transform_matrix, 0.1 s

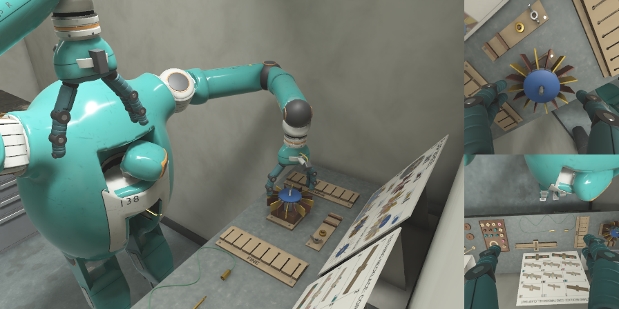R 270 -140 436, 0 1 -100, 0 100 1, 126, tips 0 -75 146, 12 74 147, -12 74 147. L 384 330 105, -3 3 -100, -60 -80 0, 111, tips 0 65 146, 12 -63 147, -12 -64 147. Base. Camera 742 -399 660, -54 69 -48, 79 61 -2
right matrix: -1.000 0.001 0.002 0.270 0.001 1.000 0.006 -0.140 -0.002 0.006 -1.000 0.436; gripper: 0.126; thumb: 0.000 -0.075 0.146; index: 0.012 0.074 0.147; middle: -0.012 0.074 0.147
left matrix: 0.802 -0.596 -0.028 0.384 -0.596 -0.803 0.027 0.330 -0.038 -0.005 -0.999 0.105; gripper: 0.111; thumb: 0.000 0.065 0.146; index: 0.012 -0.063 0.147; middle: -0.012 -0.064 0.147
base: 0.000 0.000 0.000

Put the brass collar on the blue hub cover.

left matrix: 0.802 -0.596 -0.028 0.386 -0.596 -0.803 0.027 0.329 -0.038 -0.005 -0.999 0.106; gripper: 0.095; thumb: 0.000 0.058 0.146; index: 0.012 -0.052 0.147; middle: -0.012 -0.054 0.147
